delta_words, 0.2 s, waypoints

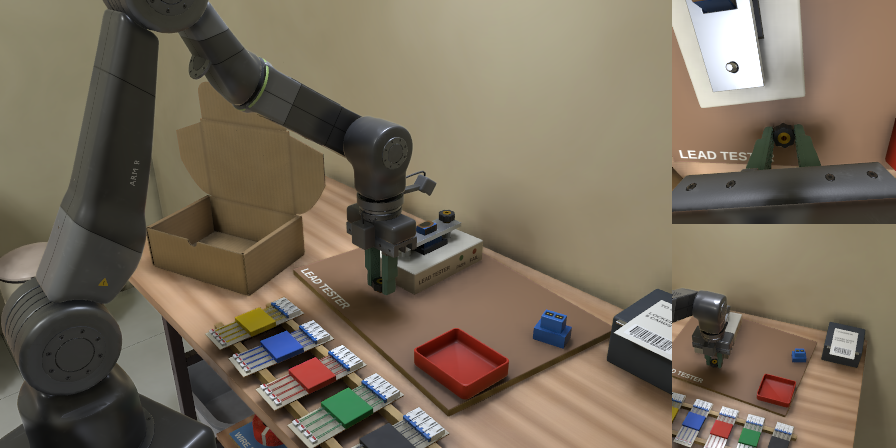R 45 527 878, -1 100 0, 61 0 -79, 25. Camera 573, -2 43 90, 100 5 0

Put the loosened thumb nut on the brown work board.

R left 1 down 19 near 2 cw 9 close 6
